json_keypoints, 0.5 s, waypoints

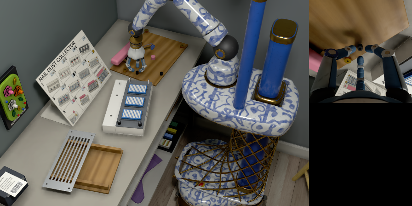R 524 -62 50, 2 -1 -100, -26 96 -1, 27, tips 0 -22 146, 19 11 146, -19 11 147. Base. Camera -214 1438 1462, 28 -65 -71, -92 -38 -1
{"arm": {"points": [522.4, -61.6, 169.9, 530.6, -85.3, 50.2, 518.2, -39.6, 49.7], "thumb": [0.0, -21.8, 146.2], "index": [18.7, 10.8, 146.3], "middle": [-18.8, 10.7, 146.8]}, "base": [0.0, 0.0, 0.000]}

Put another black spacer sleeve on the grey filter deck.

{"arm": {"points": [522.6, -62.3, 150.8, 530.9, -86.0, 31.0, 518.5, -40.3, 30.5], "thumb": [0.0, -21.3, 146.2], "index": [18.5, 10.8, 146.5], "middle": [-18.9, 10.8, 146.8]}, "base": [0.0, 0.1, 0.000]}
